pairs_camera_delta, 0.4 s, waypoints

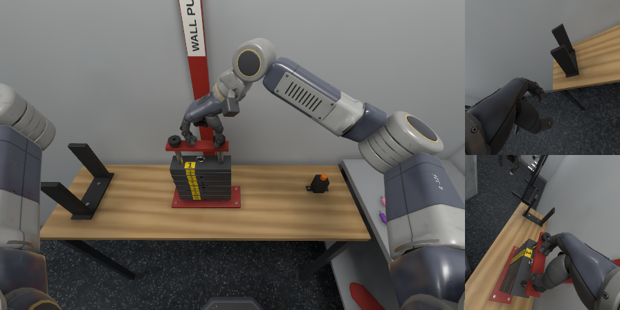R -73 -37 517, 0 68 74, -99 -12 11, 48, tips 21 14 125, 24 77 125, 7 77 125, -10 40 66, -21 39 59. L -547 228 392, -2 67 74, 45 67 -59, 45, tips 15 -17 125, 23 -77 126, 6 -77 125, -10 -40 66, -21 -39 60. Base. Head 0 48. Camera 1421, 0 -67 -74

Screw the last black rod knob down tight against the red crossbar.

R: position x=-6 y=-15 z=+15 rotation rx=+0.1 ry=-0.2 rz=+0.0 grip=-11 thumb thumb_x=-9 thumb_y=+10 thumb_z=-1 index index_x=+0 index_y=+0 index_z=+0 middle middle_x=+0 middle_y=+1 middle_z=+0 ring ring_x=+0 ring_y=+0 ring_z=+0 little little_x=+0 little_y=+0 little_z=-1 | L: position x=-1 y=+0 z=+2 rotation rx=-0.1 ry=+0.0 rz=+0.0 grip=+1 thumb thumb_x=+0 thumb_y=+0 thumb_z=+0 index index_x=+0 index_y=+0 index_z=+0 middle middle_x=+0 middle_y=+0 middle_z=+0 ring ring_x=+0 ring_y=+0 ring_z=+0 little little_x=+0 little_y=+0 little_z=+0 | base forward=+0 left=+0 turn_left=+0.0 | head pan=+0.1 tilt=+0.0
